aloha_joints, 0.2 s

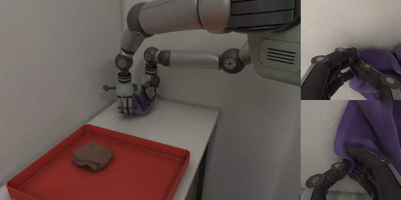R joints 40 -12 -13 50 3 -88 -24, 672 -41 835, 5 3 -100, 78 62 6, 3, tips 0 -9 145, 23 2 146, 0 12 148, -23 1 146. L joints 82 0 -126 39 -59 21 -86, 663 110 835, 0 0 -100, 73 -68 0, 2, tips 0 12 144, 23 1 144, 0 -7 148, -23 0 145. Torso joints 818. Base. Camera -138 696 1357, 66 -61 -43, -68 -74 0
[1.429, 0.003, -2.201, 0.672, -1.032, 0.374, -1.498, 0.02, 0.000, 0.012, 0.144, 0.023, 0.001, 0.144, 0.000, -0.007, 0.148, -0.023, 0.000, 0.145, 0.700, -0.215, -0.227, 0.866, 0.058, -1.529, -0.416, 0.03, 0.000, -0.009, 0.145, 0.023, 0.002, 0.146, 0.000, 0.012, 0.148, -0.023, 0.001, 0.146, 0.818, 0.000, 0.000, 0.000]

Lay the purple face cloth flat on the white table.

[1.488, 0.045, -2.166, 0.766, -1.100, 0.356, -1.462, 0.00, 0.000, 0.004, 0.140, 0.023, 0.001, 0.144, 0.000, 0.002, 0.144, -0.023, 0.002, 0.144, 0.692, -0.216, -0.257, 0.952, 0.067, -1.599, -0.402, 0.00, 0.000, 0.003, 0.140, 0.023, 0.000, 0.145, 0.000, 0.003, 0.144, -0.023, -0.002, 0.144, 0.819, 0.000, 0.000, 0.000]
